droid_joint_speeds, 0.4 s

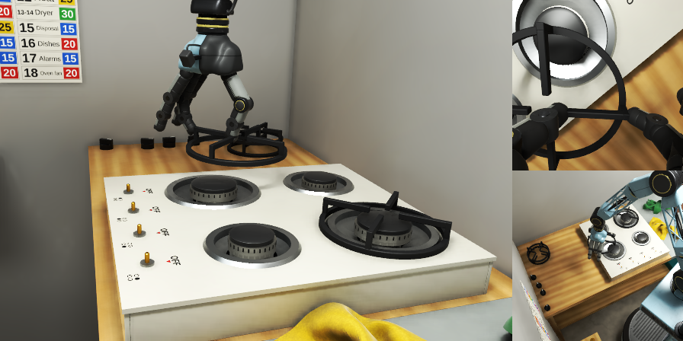R joints 13 31 23 117 -19 35 -93, 635 57 156, 1 1 -100, -43 90 1, 67, tips 0 -46 175, 30 100 175, 0 44 177, -30 100 175. Torso joints 588. Camera 110 -737 365, 60 74 -30, 78 -62 4

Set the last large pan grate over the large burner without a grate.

[0.14, -0.14, -0.04, 0.45, -0.06, -0.32, -0.06, 0.65, 0.000, 0.000, 0.000, 0.000, 0.000, 0.000, 0.000, 0.000, 0.000, 0.000, 0.000, 0.000, 0.000]
